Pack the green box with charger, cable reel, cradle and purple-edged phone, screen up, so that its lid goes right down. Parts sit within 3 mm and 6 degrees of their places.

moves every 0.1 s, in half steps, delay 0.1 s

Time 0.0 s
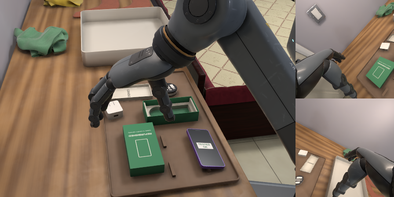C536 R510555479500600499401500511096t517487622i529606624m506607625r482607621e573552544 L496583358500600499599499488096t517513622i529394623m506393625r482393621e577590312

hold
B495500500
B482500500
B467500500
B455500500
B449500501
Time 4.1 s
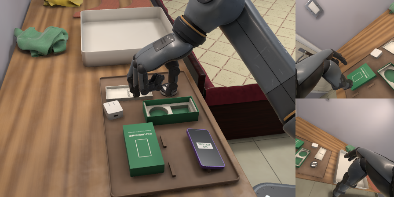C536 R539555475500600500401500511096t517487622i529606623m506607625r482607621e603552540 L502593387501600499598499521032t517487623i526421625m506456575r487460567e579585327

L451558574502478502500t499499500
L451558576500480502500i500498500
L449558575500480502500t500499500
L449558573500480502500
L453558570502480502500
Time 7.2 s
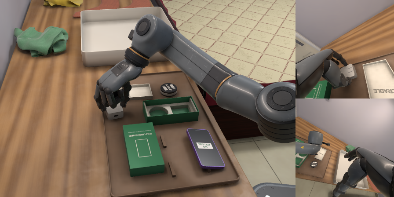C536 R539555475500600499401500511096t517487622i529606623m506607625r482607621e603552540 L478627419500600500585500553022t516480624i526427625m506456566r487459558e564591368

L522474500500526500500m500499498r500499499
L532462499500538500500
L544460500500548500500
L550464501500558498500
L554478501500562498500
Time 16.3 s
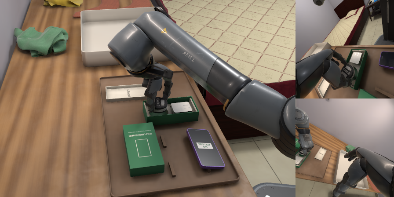C536 R539555475500600499401500511096t517487622i529606623m506607625r482607621e603552540 L507620418500600500453500412026t516482623i526425625m506455563r486457556e565584350

L500500500
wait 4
L502500502
hold
hold
hold
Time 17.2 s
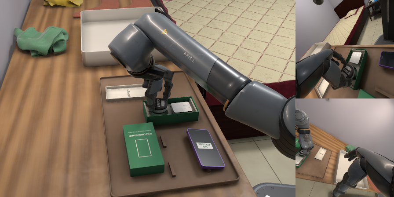C536 R539555475500600499401500511096t517487622i529606623m506607625r482607621e603552540 L507621418500600500453500412026t516482623i526425625m506455563r486457556e565585351

hold
L502502500502502500500
L504506502
L506510503502500500500
L504514500
L502516500
L500512500
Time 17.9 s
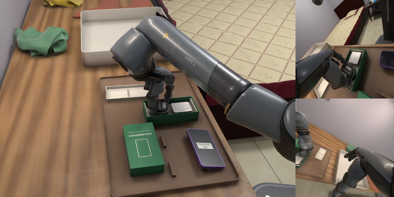C536 R539555475500600499401500511096t517487622i529606623m506607625r482607621e603552540 L508623418500600501452501412026t516482623i526425625m506455563r486457556e566586350

L500506500e500496498
hold
hold
hold
L500502500t501495499i499505499
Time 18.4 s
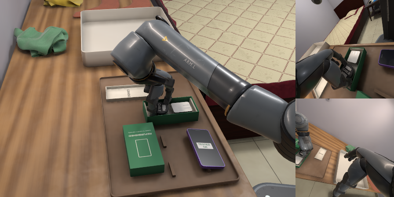C536 R539555475500600499401500511096t517487622i529606623m506607625r482607621e603552540 L508625418500600501452501412026t516483623i526425625m506455563r486457556e566586350

Lt500499500i500500501
Lt500501500i500499500
Lt500502500i500499500
Lt500502500i500498499
Lt500502500
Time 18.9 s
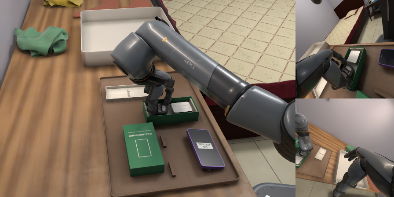C536 R539555475500600499401500511096t517487622i529606623m506607625r482607621e603552540 L508625418500600501452501412029t516484623i526423625m506455563r486457556e566586350

L500492500m500501503r500501502
L500484500t501501500m500500506r500501505
L500474500m500500506r500501505
L500468500m500500506r500501506
L500472500m500500505r500501505
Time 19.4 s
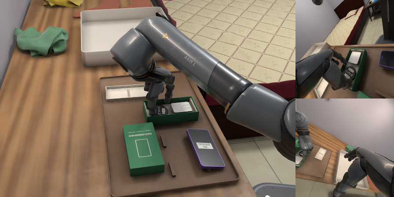C536 R539555475500600499401500511096t517487622i529606623m506607625r482607621e603552540 L508622418500600501452501412031t516486623i526421625m506456568r487459561e566585350

L500482500m500501505r500501504
L500490500
Lr500500501
Lr500500501
hold
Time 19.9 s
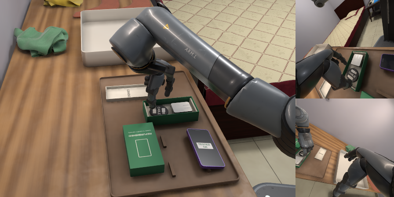C536 R539555475500600499401500511096t517487622i529606623m506607625r482607621e603552540 L508617418500600501452501412031t517486623i526421624m506457575r487460567e565583350

hold
Lt500503501i500496501m500500504
Lt500511502i501487502m500497521
Lt500520500i502478500m500476541
Lt500522498i502480498m500444543
Li501488497m500447526
Li501494498m500462507
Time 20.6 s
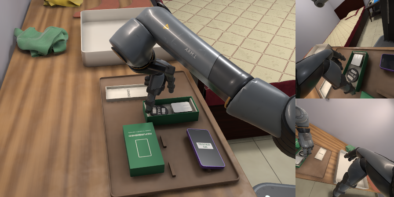C536 R539555475500600499401500511096t517487622i529606623m506607625r482607621e603552540 L508618418500600501452501412083t516508623i529398625m506420623r487460567e565583350

Lm500483500
hold
hold
L495498506500496500500t500490502i499509502m500505500
L489496515500490500500i499515502m500511500
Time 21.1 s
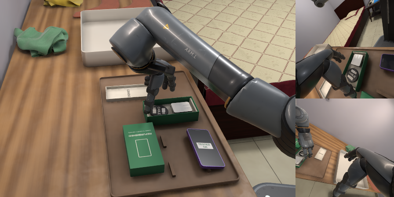C536 R539555475500600499401500511096t517487622i529606623m506607625r482607621e603552540 L508618418500600501453501412096t516512622i529394623m506394625r487460567e565583350

L475496530500478500500i499513501m500511500
L462498545500468500500t500496500i500504500m500510500
L452502560500458500500t500497500i500501500m500504500
L445508567500452500500m500503500
L443516567500450500500i500499500m500500499
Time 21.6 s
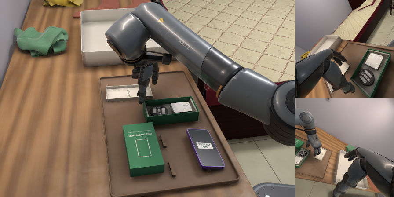C536 R539555475500600499401500511096t517487622i529606623m506607625r482607621e603552540 L499617430501600501479501402076t517500624i528408625m506407625r487460567e563582357

L448520561500454502500t500497501i500501500m500502500r500500499
L459524550500464502500t500499500m500501500r500499500
L470522537502474502500t500501500i500499500r500499500
L484518521502484502500t500497500i500501500m500502500r500500499
L493510507t500492500i500503500m500505499r500500497
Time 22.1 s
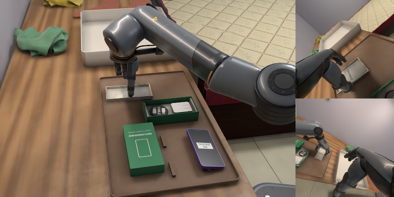C536 R539555475500600499401500511096t517487622i529606623m506607625r482607621e603552540 L488623443501600501512501401074t517499624i528408625m506409625r487459566e561582370

Lt500491500i500504500
Lt500503499i500500499m500498500r500500502
Lt500505500i500498500
Lt500505500i500498500
L500502498e498494496
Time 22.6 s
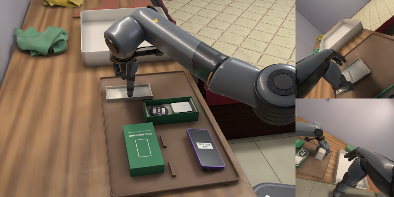C536 R539555475500600499401500511096t517487622i529606623m506607625r482607621e603552540 L487624444500600501514501401071t517497624i528409625m506410624r487459567e561582371

L500506498
L500510498
L502518498
L502522500i500502500m500503500
L500520500t500494499i499508499m500505500
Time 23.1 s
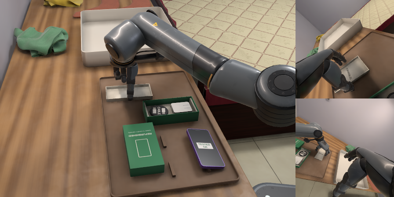C536 R539555475500600499401500511096t517487622i529606623m506607625r482607621e603552540 L487627443500600501514501401072t517498624i528409625m506409624r487459567e561583370

L500514500t500491499i499509499m500505500
L500508500t500491499i500505500m500505500
Lt500502500i500500501m500505500
Lt500497500i500503500m500501500
Lt501493500i500506500m500502500r500500498
Lt501487500i499507500m500503500r500500497
Lm500504500
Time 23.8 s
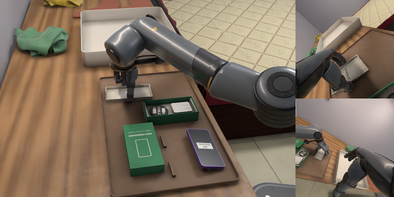C536 R539555475500600499401500511096t517487622i529606623m506607625r482607621e603552540 L487630443500600501514501401062t516494623i527416624m506415624r487459567e562584371

Lt501487500i499507500m500505500r500500497
Lr500500497
Lm500505499r500500497
L500500500r500500497
L502492498
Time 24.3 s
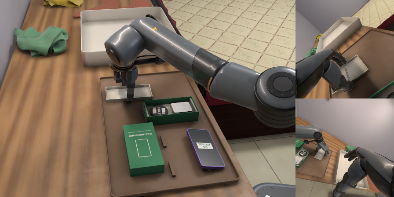C536 R539555475500600499401500511096t517487622i529606623m506607625r482607621e603552540 L487629443500600501514501401061t516493623i527416625m506416625r487459562e562584371

L507482495r500499497
L520464482500498500500
L539450468
L559448449500498500500r500499498
L572454439500498500500
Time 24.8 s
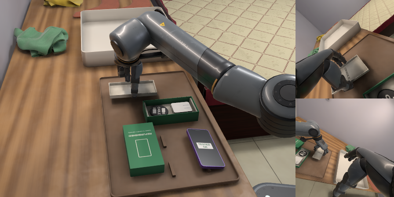C536 R539556475500600499401500511096t517487622i529606623m506607625r482607621e603552540 L492623440500600501515501401061t516493624i527416625m506416624r487458558e563584362

L579470433500498498500e538504395
L581488435500498498500
L572500443500498498500
L557506453500498496500
L535510471
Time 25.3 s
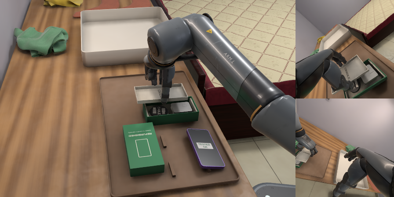C536 R539555475500600499401500511096t517487622i529606623m506607625r482607621e603552540 L511616423499600501517501401061t516493624i527416625m506416624r486457556e573586335

L517512488
L504510496
L500506500
L500504500
hold
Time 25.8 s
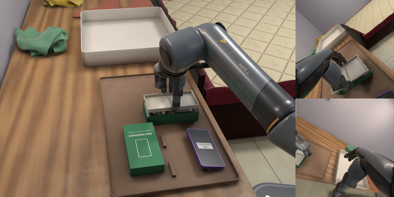C536 R539556475500600499401500511096t517487622i529606623m506607625r482607621e603552540 L516619419500600500517500402061t516493624i527416625m506416624r486457556e577587330

hold
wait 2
L500502502
L500508504502500500500
L500514504
L500512502
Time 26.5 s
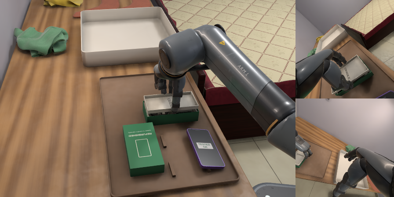C536 R539555475500600499401500511096t517487622i529606623m506607625r482607621e603552540 L516620419500600501517501402061t516493624i527416625m506416624r486457556e577588331

L500508500
L502504498
hold
L500500500
hold
Lt500491500i500506500m500503500
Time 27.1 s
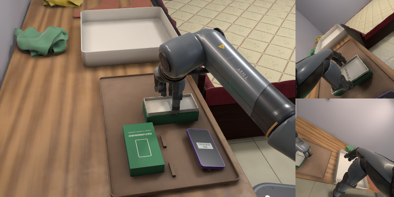C536 R539555475500600499401500511096t517487622i529606623m506607625r482607621e603552540 L516622419500600501517501402061t516493624i527416625m506416624r486457556e577589331

Lt500497500i500502500m500501500
L500502500t500501500i500499500m500499500
Lt500501500i500498500m500499500
Lt500502500i500498500m500498500
Lt500502500i500498500m500497500
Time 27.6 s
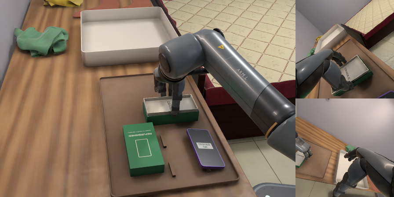C536 R539555475500600499401500511096t517487622i529606623m506607625r482607621e603552540 L516622419501600501517501402064t516495623i527414625m506414625r486457556e577589331

L502498500t500505500i501495500m500494500r500501502
L502494498t501504500r500501505
L502488496500498500500t501498500i500501500m500501500r500501505
L505480490500488500500i500502500r500501506
L510478483500476502500i500502500r500501505
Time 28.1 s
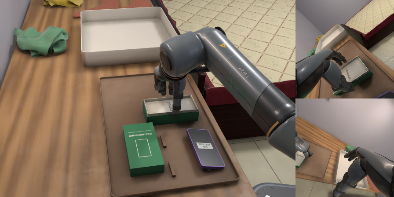C536 R539555475500600499401500511096t517487622i529606623m506607625r482607621e603552540 L516620419501600501519501402070t517497624i527411625m506410625r487459561e578588330

L517482471500462504500r500501504
L522488464502452504500
L526496458502444504500r500500501
L526498456502440504500r500500501
L527498454501438506500
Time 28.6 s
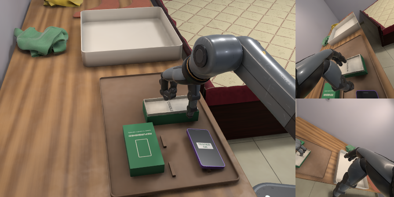C536 R539555475500600499401500511096t517487622i529606623m506607625r482607621e603552540 L521617410496600501558503419067t517495623i527412625m506412625r487460566e587586319

L527500454501438506500
L527500454504438504500
L527500454504438504500
L527504452504436504500e532504485
L527506454505436507500e525506490
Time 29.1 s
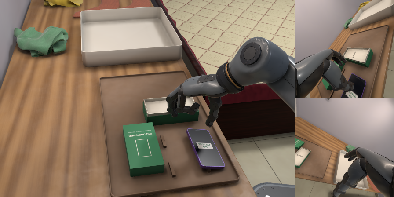C536 R539555475500600499401500511096t517487622i529606623m506607625r482607621e603552540 L528617397490600500593509464067t517495623i527412625m506412625r487460567e600587311

L524510456506440505500e520516496
L520518460504448504500e517542508
L515520467502458502500e515550513
L512522477502470502500e513538511
L507516489500482500500
